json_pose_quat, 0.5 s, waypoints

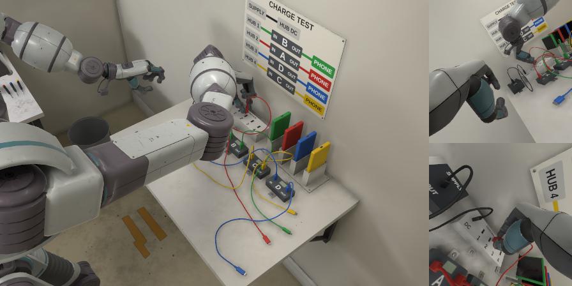R 844 131 891, 0 -49 -87, 100 8 -5, 1, tips 26 42 154, 25 72 155, 9 54 82. L 614 401 930, 55 -15 -82, -79 22 -57, 13, tips 24 -34 133, 26 -82 135, 9 -54 93. Base. Camera 73 -696 1882, 41 55 -73, 80 -60 0
{"right": {"position": [0.844, 0.131, 0.891], "rotation": [0.169, 0.652, 0.715, -0.189], "gripper": 0.001, "thumb": [0.026, 0.042, 0.154], "index": [0.025, 0.072, 0.155], "middle": [0.009, 0.054, 0.082]}, "left": {"position": [0.614, 0.401, 0.930], "rotation": [0.182, -0.576, 0.761, -0.236], "gripper": 0.013, "thumb": [0.024, -0.034, 0.133], "index": [0.026, -0.082, 0.135], "middle": [0.009, -0.054, 0.093]}, "base": [0.000, 0.000, 0.000]}

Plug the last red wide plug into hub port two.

{"right": {"position": [0.844, 0.130, 0.883], "rotation": [0.156, 0.652, 0.718, -0.188], "gripper": 0.000, "thumb": [0.029, 0.061, 0.147], "index": [0.028, 0.051, 0.148]}, "left": {"middle": [0.009, -0.054, 0.092]}}
